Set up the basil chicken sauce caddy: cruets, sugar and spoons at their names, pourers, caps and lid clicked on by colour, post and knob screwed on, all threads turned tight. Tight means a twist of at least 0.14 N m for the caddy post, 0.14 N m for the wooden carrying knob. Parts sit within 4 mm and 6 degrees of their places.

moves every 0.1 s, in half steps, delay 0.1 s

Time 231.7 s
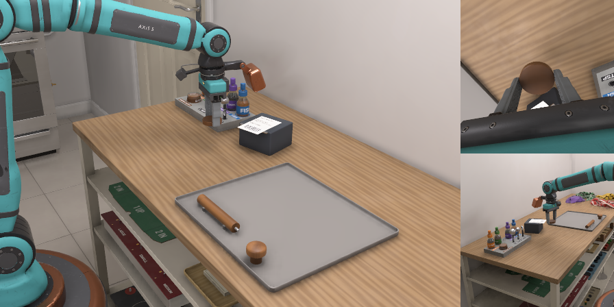C526 R486641606501600499467501594055

R461474676
R461474676
R461474676
R461476676
R461476676
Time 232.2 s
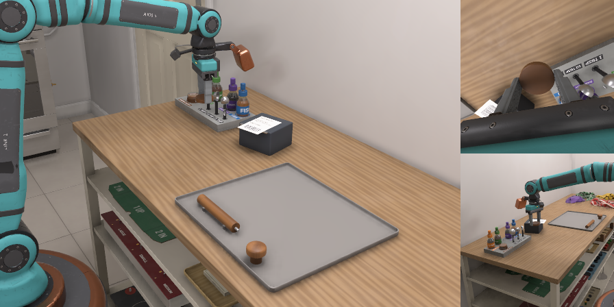C526 R479636640501600499467501595055

R461480676
R460484674
R462498674
R462514669
R467542649501502502500
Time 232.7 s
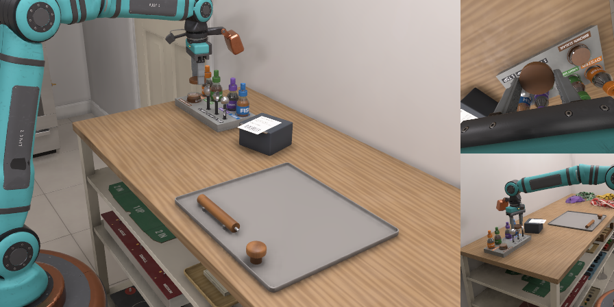C526 R472634673501600499467501594055

R472564619
R481574579
R488570544
R494550519
hold
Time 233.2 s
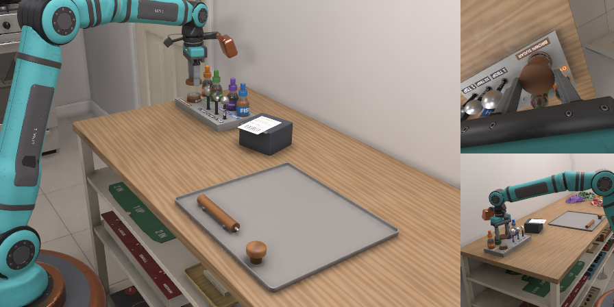C526 R468646692500600499468501595055

hold
hold
hold
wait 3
R500496496
hold
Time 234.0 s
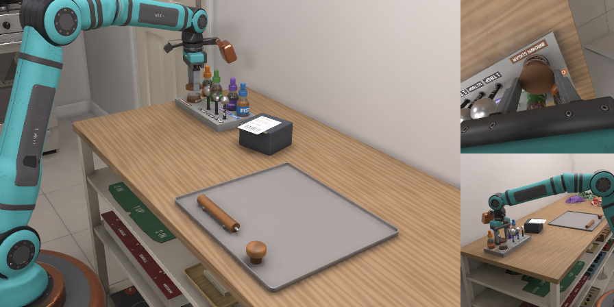C526 R468648693500600500468500595055

hold
R500508496
R500522496
R498528496
R498528496
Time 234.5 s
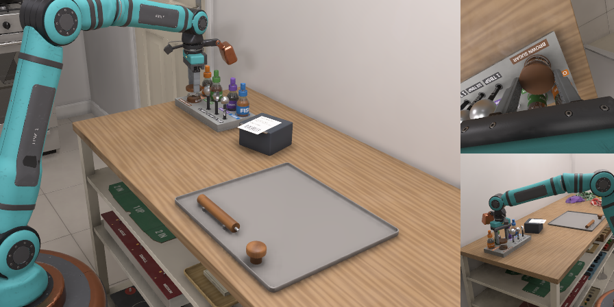C526 R468651692500600500468500595055

R498524496
R498522496
hold
R499508498
hold
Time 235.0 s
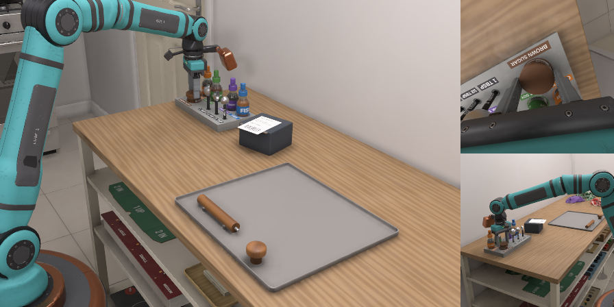C526 R468655692500600500468500595055

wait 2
R499502498
R499508498
R499512498
R499518498
R499524498
R499526498
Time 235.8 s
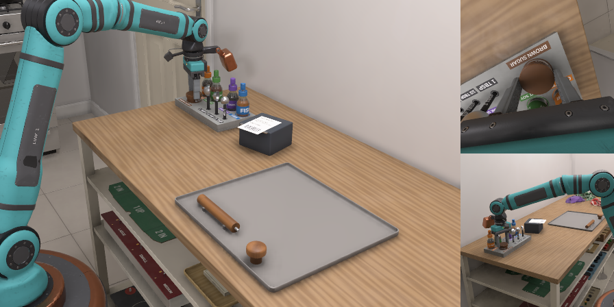C526 R468656692500600500468500595055

R499526498
R499524498
R499516498
R499504498
R499496498
R499490498
R499488498
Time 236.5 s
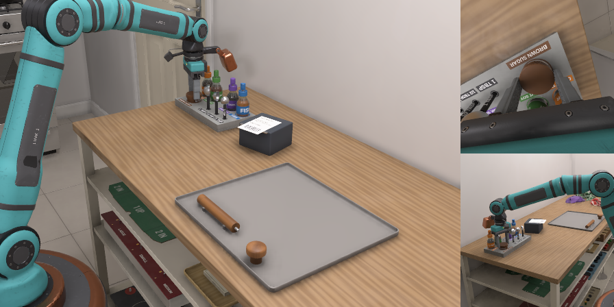C526 R468656692500600499468500595055

R498486496
hold
R498490496
hold
hold
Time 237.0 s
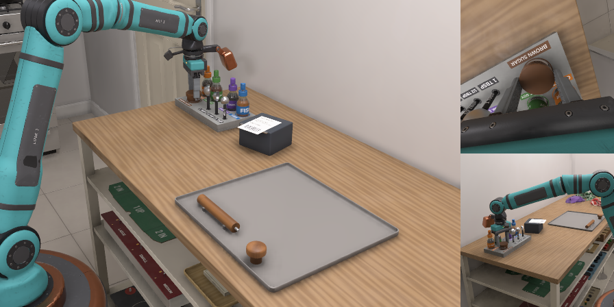C526 R468655692500600500468500595055

R499500498
R499504498
hold
R499502498502500499513
hold
hold
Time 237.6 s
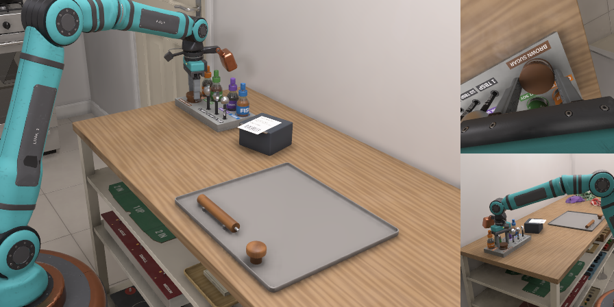C526 R468656692500600500468500595068

R499498498500500500500
hold
hold
hold
hold
R498476496500498500500
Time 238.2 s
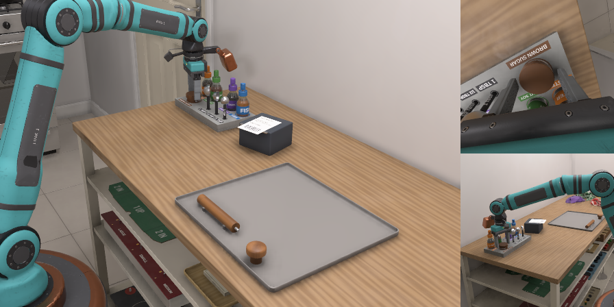C526 R468656692500600500468500595068

R498452496502496499500
R499414498501490497500
R500386496502486495500
R504378480503482492500
R507386456503478492500
